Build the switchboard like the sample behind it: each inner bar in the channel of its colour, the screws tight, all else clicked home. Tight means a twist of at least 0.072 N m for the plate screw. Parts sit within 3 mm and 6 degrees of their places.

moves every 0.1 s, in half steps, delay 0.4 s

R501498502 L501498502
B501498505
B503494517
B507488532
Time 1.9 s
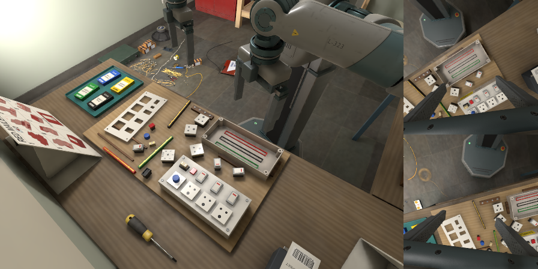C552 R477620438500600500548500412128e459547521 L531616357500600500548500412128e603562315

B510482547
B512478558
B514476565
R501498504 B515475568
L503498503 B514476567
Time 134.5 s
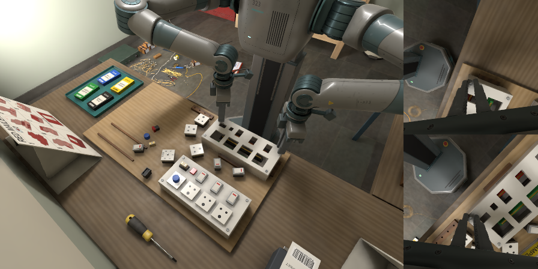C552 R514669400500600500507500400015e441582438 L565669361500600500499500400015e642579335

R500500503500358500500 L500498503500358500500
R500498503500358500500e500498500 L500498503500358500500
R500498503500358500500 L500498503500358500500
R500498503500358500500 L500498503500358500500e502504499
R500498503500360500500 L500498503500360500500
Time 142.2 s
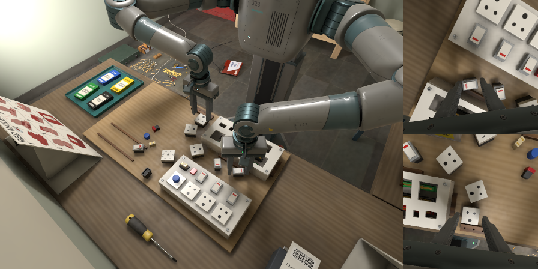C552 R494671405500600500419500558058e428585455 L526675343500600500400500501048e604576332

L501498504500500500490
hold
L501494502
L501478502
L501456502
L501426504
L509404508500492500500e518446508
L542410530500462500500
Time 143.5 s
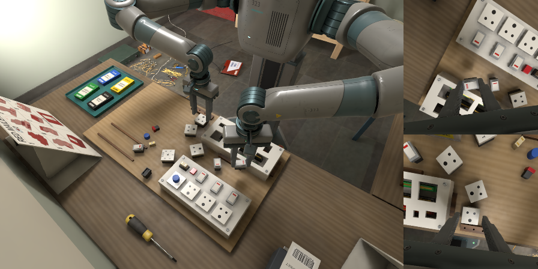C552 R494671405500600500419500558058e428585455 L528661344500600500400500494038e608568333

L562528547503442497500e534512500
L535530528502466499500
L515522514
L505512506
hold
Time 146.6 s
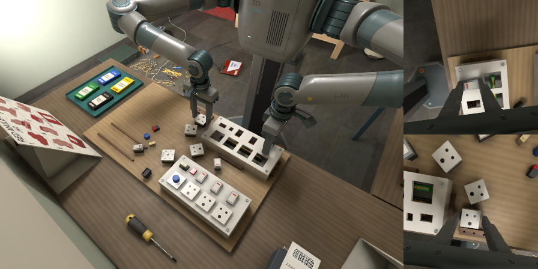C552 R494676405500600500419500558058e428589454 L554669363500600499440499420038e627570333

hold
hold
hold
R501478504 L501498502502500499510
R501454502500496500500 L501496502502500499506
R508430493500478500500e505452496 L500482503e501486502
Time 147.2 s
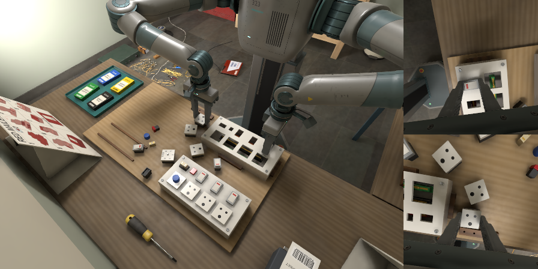C552 R494676405500600501419500558046e428589454 L554669363500600499440499420038e627570333

R515420484500454500500e512446487 L504464502e508476506
R523432472500424500500e522456473 L526446499e539472511
R531452462500400500500e528474462 L553438494e574474518
R536472456500384500500e533490455 L589442486e616488526
R539480453500378500500e535498451 L615452480500500500540e645504538
R540486452499376498500e534502454 L633462477500500500540e664522551
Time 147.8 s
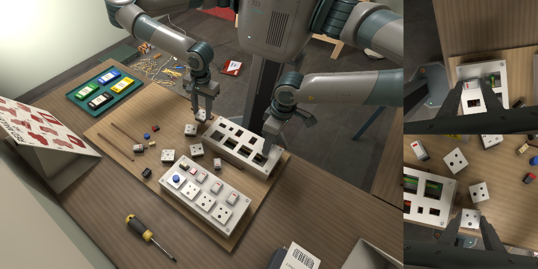C552 R495666404500600501413500549046e429582454 L554666362500600500440500420044e628568334

R539490453499376498500 L639466477500500500527
R539492453499376498500 L640470478
R537494454497374500500 L636470480
R536496453497374500500 L620472480
R536496453498374501500 L600472484
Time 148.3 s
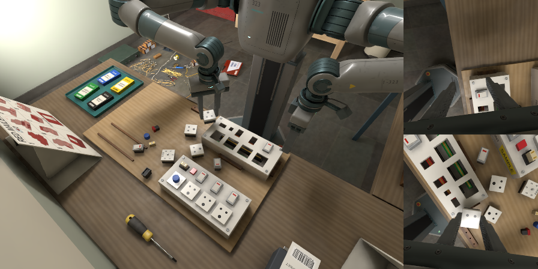C552 R502659394500600501405500470046e436579444 L573655359499600500440499420084e653566340

R536498453500376500500 L573472489
R536500453500376500500e543510458 L550474494
R537504454500376500500e544510459 L526480496
R536504456499376498500e547508459 L511490501500500497500
R534508460499386498500e539516466 L504496502
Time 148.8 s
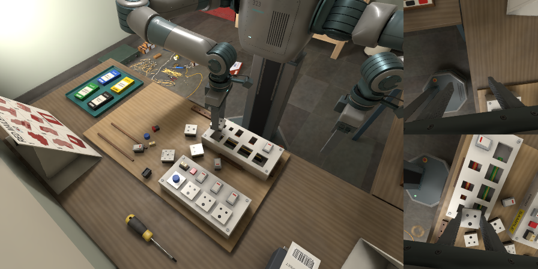C552 R510658383500600500467500406046e444581435 L600649354498600500440499420090e685580357

R528510465497402500500
R520516474498430501500
R514524485498456501500
R506518495500478500500
hold
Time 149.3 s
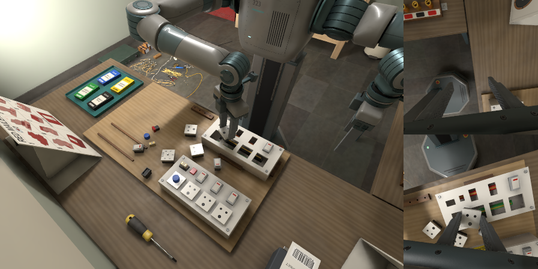C552 R518659373500600501554500416046e453583427 L606646353500600500440500420090e691584362

hold
hold
R500498503
hold
R500500503500498500500
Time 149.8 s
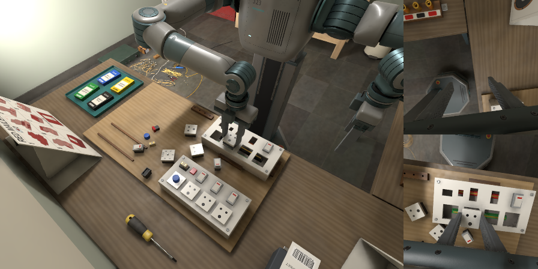C552 R521663369500600500579500438046e456586424 L607646353500600500440500420090e691583362

hold
R500502503
R500502503
R500504503
R500504503
R500506503
R500510503
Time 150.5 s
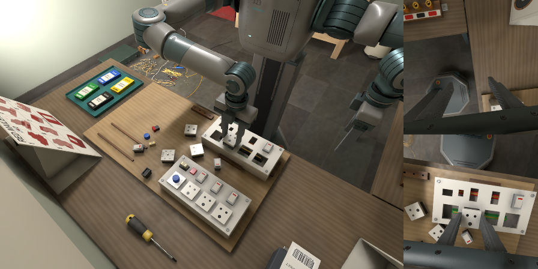C552 R521663369500600500580500439046e456586424 L607646353500600500440500420090e691583362

R500514503
R500518503
R500520503
R500524503
R500528503
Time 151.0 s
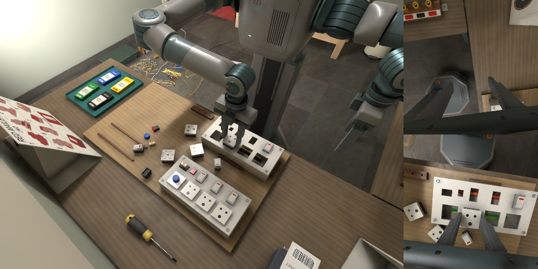C552 R521665369500600500580500439046e456587424 L607646353500600500440500420090e691583362

R500536503
R500542503
hold
R500534503
R500522503
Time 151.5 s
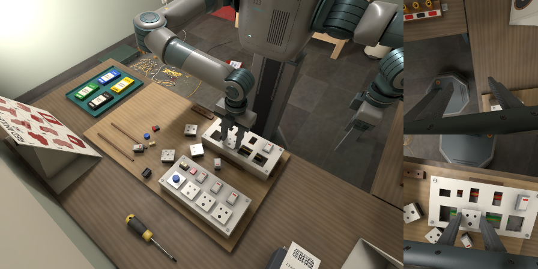C552 R521668369500600500579500439046e456590423 L607646353500600500440500420090e691583362

R500512503
R500504503
R500500503
R500498503
hold
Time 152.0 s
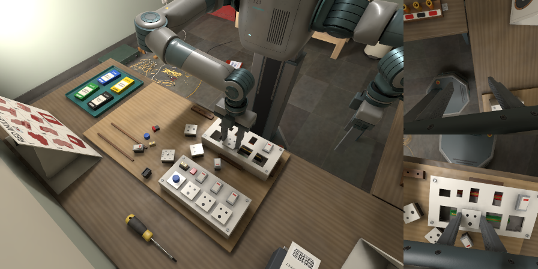C552 R521669369500600500579500439046e457590423 L607646353500600500440500420090e691583362

hold
R500498503500500500510
R500498503500500500506
hold
hold
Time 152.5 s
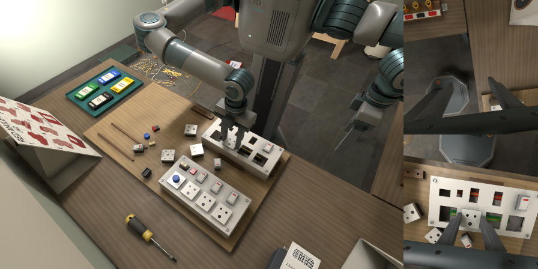C552 R521669369500600500579500439046e456590423 L607646353500600500440500420090e691583362

R498488504
R500472503
R479456500500492500500
R445450495500482500500
R404456488500472500500
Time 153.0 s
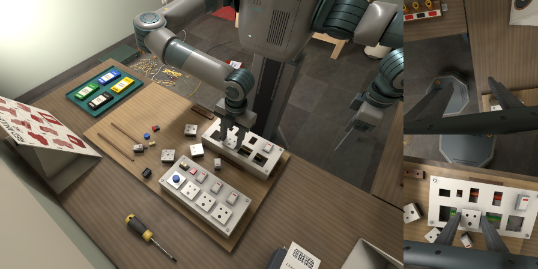C552 R521669369500600500579500439052e456590423 L607646353500600500440500420090e691583362

R373470486500462500500
R355482483500458500505
R348490481500454500500
R348498481500454500500 L500498503
R348506481498454501500
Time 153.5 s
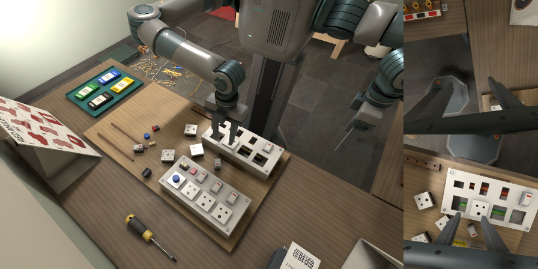C552 R511660368500600500586500449052e452585427 L607646353500600500440500420090e691583362

R358514483498456501500
R373522486498462501500
R404528491498470501500
R439532494498482501500
R469526498498490501500
